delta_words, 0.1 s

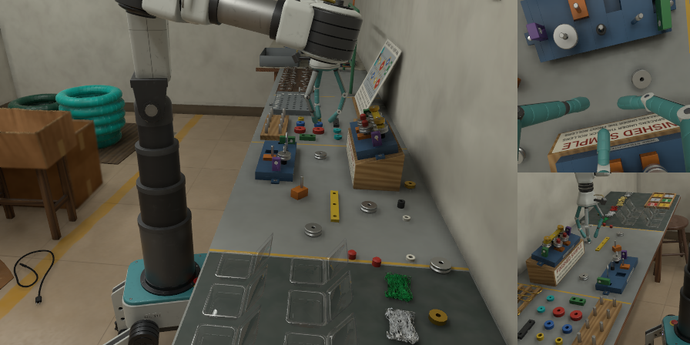R 186 382 1195, 1 100 0, 77 -1 64, 38, tips 0 -25 199, 22 12 200, -22 13 199. Base. Camera 544, 0 42 91, 100 0 0

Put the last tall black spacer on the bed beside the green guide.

R right 42 up 5 near 56 cw 6 open 1t500501501i500500500m500500500 B500500500
